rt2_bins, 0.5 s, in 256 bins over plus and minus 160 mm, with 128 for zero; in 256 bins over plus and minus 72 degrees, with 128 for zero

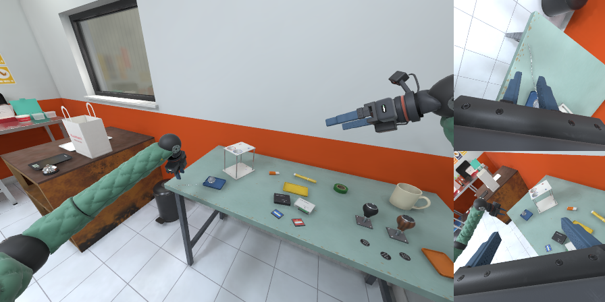R 499 -488 1226, 79 37 -48, 27 -92 -27, 110. L 867 -7 904, 33 -9 -94, 80 -50 33, 29. Camera 148 -32 1369, 86 -26 -44, -29 -96 0

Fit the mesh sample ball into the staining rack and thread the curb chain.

0 128 128 128 128 128 128 0 130 124 123 126 129 131 188
